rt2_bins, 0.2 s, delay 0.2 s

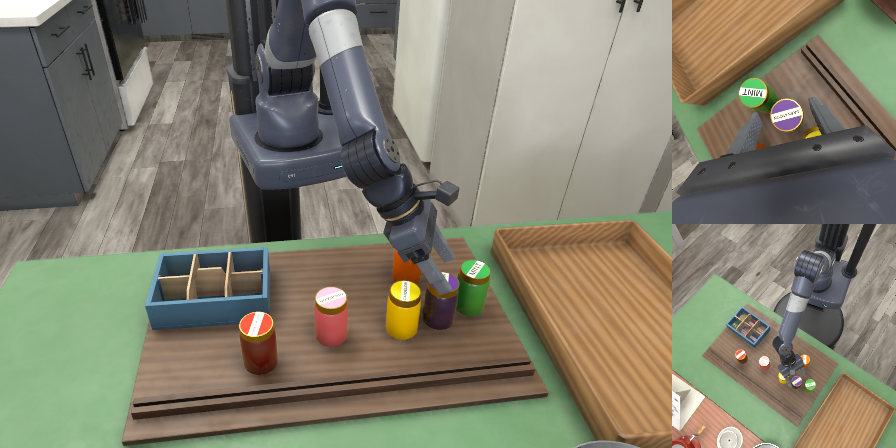R 627 81 126, 34 46 -82, 81 -59 0, 70. Base. Camera 1136 -314 662, -75 31 -58, 38 93 0

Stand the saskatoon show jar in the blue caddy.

0 128 128 128 129 128 129 92 128 128 128
